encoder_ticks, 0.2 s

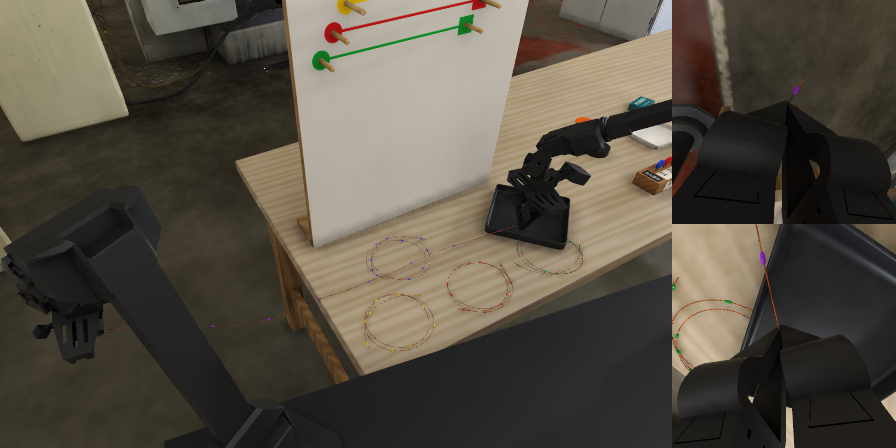R joints 38 37 89 2 54 129, 424 -173 783, -3 2 -100, 100 -4 -3, 0. L joints -38 17 115 15 36 -138, 405 705 836, 28 3 -96, 96 2 28, 0. Camera -156 424 1476, 71 -20 -67, -31 -95 -5
2484,2469,3062,2076,2666,3519,0,1611,2237,3354,2213,2452,478,0

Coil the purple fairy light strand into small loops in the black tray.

2484,2463,3064,2075,2683,3465,0,1606,2240,3334,2212,2474,478,0
